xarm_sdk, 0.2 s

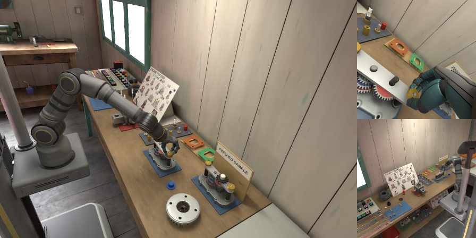R 505 -256 109, 0 1 -100, 99 -17 0, 17, tips 10 24 104, 21 51 104, 5 56 105. Base. Camera 110 -882 726, 49 71 -51, 85 -52 8
arm.set_servo_cartesian([505.2, -255.7, 108.5, 179.8, -0.3, 80.5])
arm.set_gripper_position(184)
arm.move_thumb(10.0, 23.7, 104.0)
arm.move_index(20.7, 51.5, 104.3)
arm.move_middle(4.5, 56.0, 105.1)
base.move(0.0, 0.0, 0.0)

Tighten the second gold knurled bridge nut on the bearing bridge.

arm.set_servo_cartesian([505.2, -259.0, 109.4, 180.1, 0.1, 75.0])
arm.set_gripper_position(27)
arm.move_thumb(18.2, 53.8, 91.0)
arm.move_index(18.3, 40.9, 100.5)
arm.move_middle(4.0, 40.6, 98.0)
base.move(0.0, -0.1, 0.0)
